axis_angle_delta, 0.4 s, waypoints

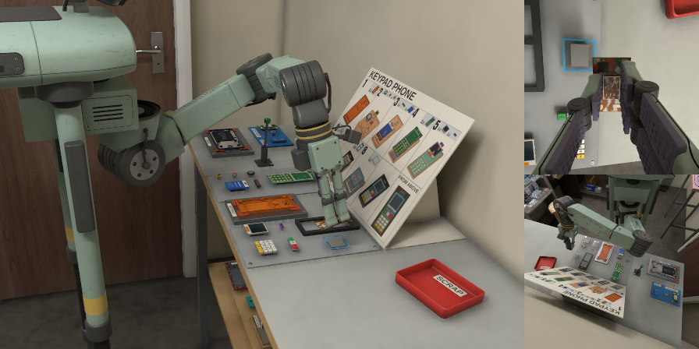R 524 -334 950, 20 -23 -95, -12 -97 21, 16. Base. Camera 25 -1045 1420, 40 81 -42, 90 -43 3

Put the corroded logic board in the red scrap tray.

position: 0.0 0.0 0.0; gripper: 1.2
base: 0.0 -2.0 0.0
